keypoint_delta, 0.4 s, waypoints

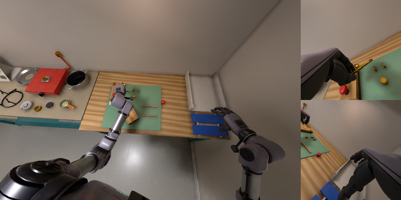R 385 572 147, -7 94 33, -21 -34 92, 96, tips 15 -12 123, 26 105 124, 5 106 125, -16 106 122, -40 102 103. L -214 709 420, -6 95 31, 17 31 -93, 5, tips 15 -35 124, 21 -54 126, 5 -55 125, -12 -43 56, -28 -40 51. Base. Camera 1720, 0 90 43, 100 0 0

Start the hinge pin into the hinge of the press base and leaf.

R500500500500500500500500500t500500500i500500500r500500500 L449507432489499501484502490t501487496i499508497m500506497r500500500l500501500 B500500500
